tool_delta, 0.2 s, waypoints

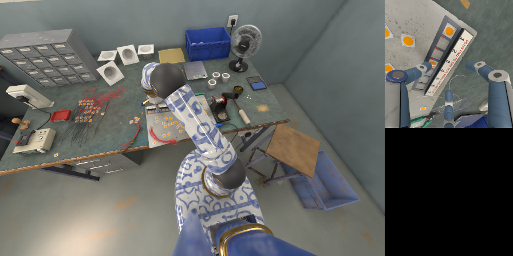R -230 680 569, -5 96 29, -17 -29 94, 77, tips 0 -46 147, 40 23 146, -40 23 146. Base. Camera 1481, 0 87 49, 100 0 0

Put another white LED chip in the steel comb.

R502491497503504488493t500506497i496497496m505497497 B500500500
